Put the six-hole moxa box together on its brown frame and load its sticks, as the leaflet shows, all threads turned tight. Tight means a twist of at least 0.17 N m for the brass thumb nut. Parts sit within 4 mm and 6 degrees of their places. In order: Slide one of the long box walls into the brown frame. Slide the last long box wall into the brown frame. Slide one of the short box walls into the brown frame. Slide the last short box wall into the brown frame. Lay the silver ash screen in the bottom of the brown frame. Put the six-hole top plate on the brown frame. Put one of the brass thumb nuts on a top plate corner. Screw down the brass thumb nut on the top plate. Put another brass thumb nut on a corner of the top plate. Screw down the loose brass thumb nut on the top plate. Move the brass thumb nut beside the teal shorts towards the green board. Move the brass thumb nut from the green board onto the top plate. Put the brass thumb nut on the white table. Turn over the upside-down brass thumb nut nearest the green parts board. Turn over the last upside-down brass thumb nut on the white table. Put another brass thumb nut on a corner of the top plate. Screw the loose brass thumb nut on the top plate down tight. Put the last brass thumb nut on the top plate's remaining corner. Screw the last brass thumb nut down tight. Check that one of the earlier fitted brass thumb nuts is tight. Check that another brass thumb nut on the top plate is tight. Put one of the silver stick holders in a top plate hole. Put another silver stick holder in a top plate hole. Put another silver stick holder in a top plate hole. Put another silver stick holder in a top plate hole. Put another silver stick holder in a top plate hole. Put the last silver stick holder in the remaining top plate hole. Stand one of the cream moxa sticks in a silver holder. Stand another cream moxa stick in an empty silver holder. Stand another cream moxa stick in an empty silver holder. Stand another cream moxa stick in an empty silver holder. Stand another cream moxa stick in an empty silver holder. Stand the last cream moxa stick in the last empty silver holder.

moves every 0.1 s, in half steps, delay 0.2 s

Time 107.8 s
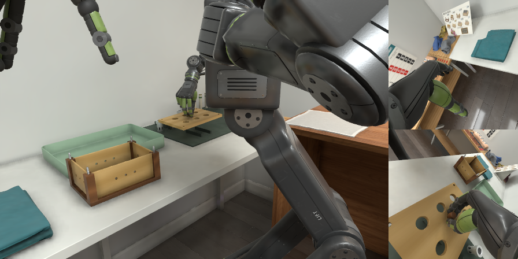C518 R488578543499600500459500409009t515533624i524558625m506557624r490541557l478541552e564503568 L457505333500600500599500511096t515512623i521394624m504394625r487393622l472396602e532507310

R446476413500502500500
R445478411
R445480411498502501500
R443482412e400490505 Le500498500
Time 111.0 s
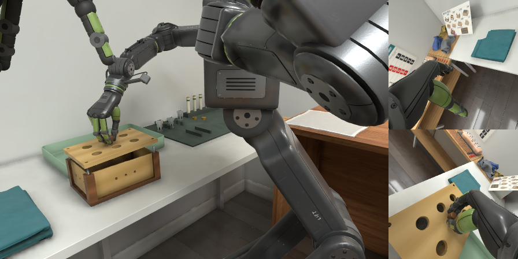C518 R431571448499600498456498410009t514533624i523558625m505557625r490543556l478542551e470501538 L457506332500600500599500511096t515512623i521394624m504394625r487393622l472396602e532507310

R504506503
R501508502
R501510502
R503506501
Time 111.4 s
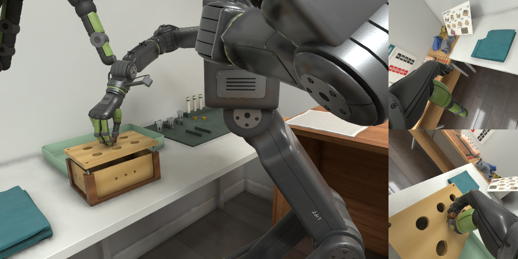C518 R432572448497600495456495410009t514533624i523558625m505557625r490543556l478542551e471503539 L457505332500600500599500511096t515512623i521394624m504394625r487393622l472396602e532507310

R503500501498500501500
hold
hold
R503506501
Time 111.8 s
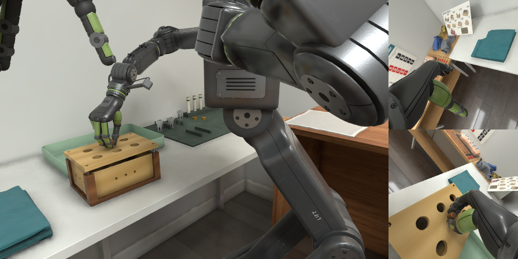C518 R432574448497600495456494410009t514533624i523558625m505557625r490543556l478542551e471505539 L457506332500600500599500511096t515512623i521394624m504394625r487393622l472396602e532507310

R503516501
R501516502
R501508502
hold
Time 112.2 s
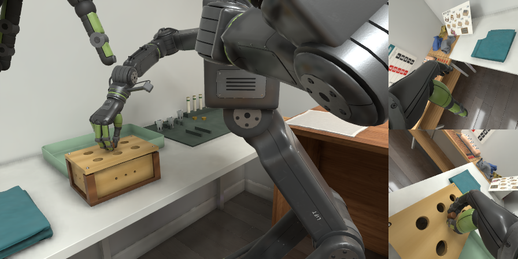C518 R432577448497600495456494410009t514533624i523558625m505557625r490543556l478542551e471506539 L457506332500600500599500511096t515512623i521394624m504394625r487393622l472396602e532507310

R503498501
hold
R501498502
hold
Rt501512497i499492497m500495498
Rt500504499i500497499m500498499
R501496502t500499500i500501500m500501500
Rt500497500i500503500m500503500
R503496501t500495500i500505500m500505500
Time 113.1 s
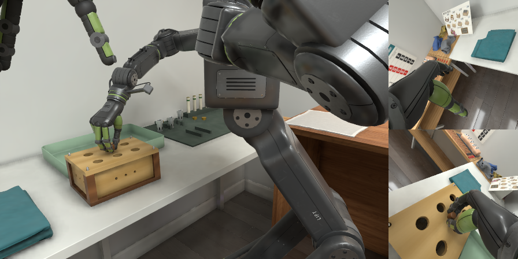C518 R431577448497600495456494410010t514533624i524558625m505557625r490543556l478542551e471507539 L457505332500600500599500511096t515512623i521394624m504394625r487393622l472396602e532507310

Rt500491500i500510500m500512500r500499502l500498503
Rt501495500i499508500m500510500r500498506l500499503
Rm501506500r500499504l501498505
Ri500501500r500499503l500499502
